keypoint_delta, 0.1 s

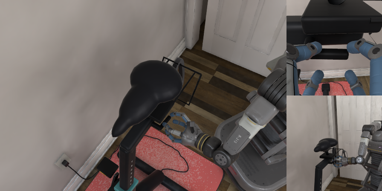R 8 902 429, -75 21 63, 58 67 46, 50, tips 0 -32 123, 32 0 123, 0 32 123, -32 0 123. Camera 1750, -9 85 52, 99 10 0

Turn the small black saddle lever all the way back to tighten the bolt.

R496500504502503500497497497t500500500i500500500m500500500r500500500
